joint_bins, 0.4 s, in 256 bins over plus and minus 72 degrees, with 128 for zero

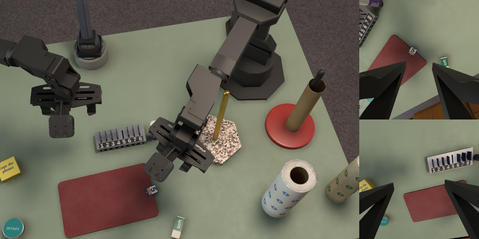R joints 64 36 44 1 100 63, 286 -4 185, -1 0 -100, -1 100 0, 66. L joints 32 8 91 6 73 -9, 411 230 170, 7 -16 -99, 63 77 -8, 34. Camera 777 196 1149, -44 5 -90, 4 100 3

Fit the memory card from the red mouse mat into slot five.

128 128 128 128 128 128 255 131 139 133 134 106 99 133
